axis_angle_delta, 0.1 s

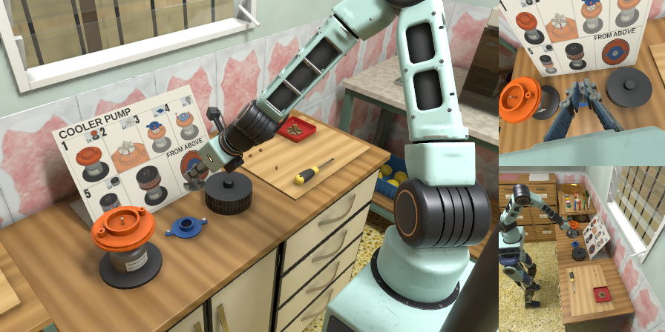R 568 62 1031, 64 8 -76, 13 -99 0, 13. Base. Camera -81 547 1637, 56 -59 -59, -71 -70 3

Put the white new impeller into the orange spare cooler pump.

position: 0.2 5.4 1.4; rotation: 0.07 -0.15 0.99 5.6; gripper: 0.0
base: 0.0 0.0 0.0
